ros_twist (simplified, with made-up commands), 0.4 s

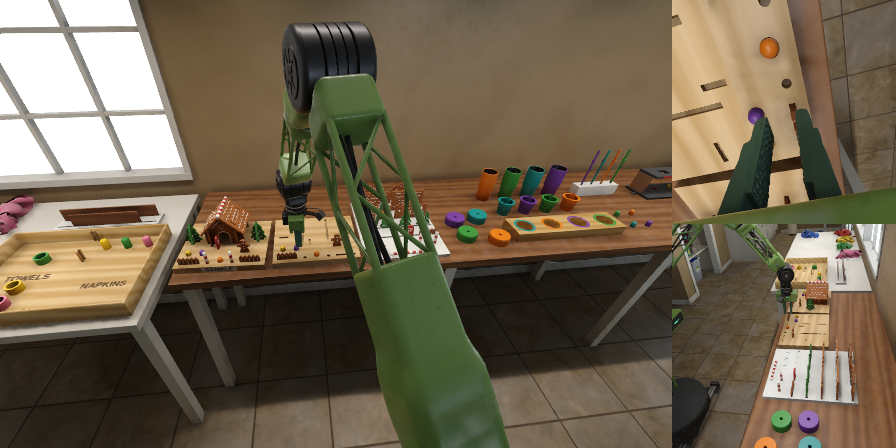R 843 225 71, 0 0 -100, -100 0 0, 22. Base. Camera 27 185 757, 80 -9 -60, -11 -99 0

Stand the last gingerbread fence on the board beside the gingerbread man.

twist: {linear: {x: 0.042, y: -0.238, z: 0.015}, angular: {x: 0.00, y: 0.00, z: 0.00}}
gripper: {position: 0.022}
cmd_vel: {linear: {x: 0.000, y: 0.000}, angular: {z: 0.000}}
